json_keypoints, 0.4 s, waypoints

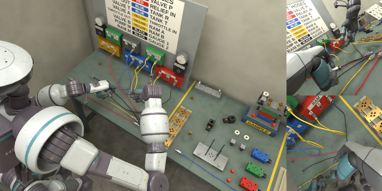R 578 -147 963, -15 90 -41, 39 -33 -86, 16, tips 22 33 153, 23 83 155, 9 54 93. L 543 -8 906, 36 -18 -92, -84 36 -40, 2, tips 24 -40 133, 28 -70 136, 8 -56 80. Base. Camera -68 -651 2067, 50 32 -80, 56 -83 2
{"right": {"points": [595.5, -254.6, 1012.4, 570.8, -140.9, 978.0, 584.7, -152.7, 947.4], "thumb": [21.5, 32.5, 152.7], "index": [22.9, 83.3, 154.8], "middle": [8.9, 53.9, 93.1]}, "left": {"points": [499.7, 13.6, 1016.0, 533.2, -3.5, 901.5, 551.9, -11.7, 910.3], "thumb": [24.5, -40.2, 133.4], "index": [27.5, -69.9, 136.1], "middle": [8.4, -55.8, 79.7]}, "base": [0.0, 0.0, 0.000]}

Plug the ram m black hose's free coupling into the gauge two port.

{"right": {"points": [590.9, -205.6, 991.4, 567.1, -91.3, 958.4, 581.4, -103.3, 926.9], "thumb": [21.6, 32.6, 152.7], "index": [22.8, 83.3, 154.9], "middle": [8.9, 54.0, 93.3]}, "left": {"points": [519.9, -17.8, 1022.0, 567.5, -45.3, 914.9, 582.3, -53.7, 925.5], "thumb": [25.4, -51.1, 128.3], "index": [29.4, -59.0, 129.9], "middle": [8.4, -55.7, 78.3]}, "base": [0.4, 0.0, 0.000]}
